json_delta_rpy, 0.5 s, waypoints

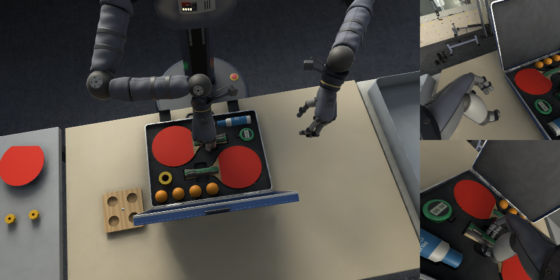R 526 -17 36, -2 -2 -100, 100 1 -2, 23, tips 15 26 124, 23 65 125, 6 65 125, -10 43 56, -22 42 51. L 558 277 153, 1 -42 -91, -100 0 -1, 47, tips 15 -16 124, 24 -78 126, 6 -77 125, -10 -41 66, -22 -39 59. Base. Camera 985 -53 1138, -39 3 -92, 13 99 -2

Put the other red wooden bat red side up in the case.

{"right": {"position": {"x": -0.7, "y": -3.1, "z": 22.6}, "rotation": {"roll": -0.2, "pitch": 0.4, "yaw": 0.4}, "grip": 0.32, "thumb": {"thumb_x": 0.1, "thumb_y": -2.9, "thumb_z": 0.1}, "index": {"index_x": -0.4, "index_y": 3.1, "index_z": 0.2}, "middle": {"middle_x": -0.1, "middle_y": 3.2, "middle_z": 0.4}, "ring": {"ring_x": 0.2, "ring_y": -0.1, "ring_z": 0.0}, "little": {"little_x": 0.4, "little_y": 0.0, "little_z": 0.1}}, "left": {"position": {"x": 99.3, "y": -63.3, "z": 26.2}, "rotation": {"roll": 23.8, "pitch": -21.4, "yaw": -11.0}, "grip": 0.43, "thumb": {"thumb_x": 0.1, "thumb_y": -2.4, "thumb_z": 0.1}, "index": {"index_x": -0.1, "index_y": 3.0, "index_z": -0.5}, "middle": {"middle_x": 1.0, "middle_y": 1.9, "middle_z": 0.0}, "ring": {"ring_x": -1.0, "ring_y": 0.2, "ring_z": -0.4}, "little": {"little_x": 0.2, "little_y": 0.1, "little_z": 0.0}}}
